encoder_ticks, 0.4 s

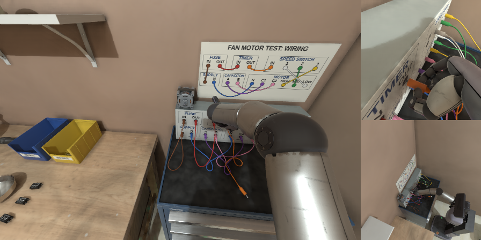R joints 129 -1 13 71 -64 -52 151, 667 -167 1093, 56 8 -83, -2 -99 -12, 1, tips 13 29 89, 15 48 91, 6 38 53, -9 37 46. Torso joints 844. Base. Head 6 38. Camera 134 7 1530, 79 8 -61, 10 -100 0
3511,2035,2199,2855,1323,1454,3767,1,13,29,89,15,48,91,6,38,53,-9,37,46,844,0,0,2048,2113,2479

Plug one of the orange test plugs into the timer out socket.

3497,2159,2289,2826,1381,1494,3698,0,17,46,81,19,31,80,6,38,53,-9,37,46,844,0,0,2048,2112,2479
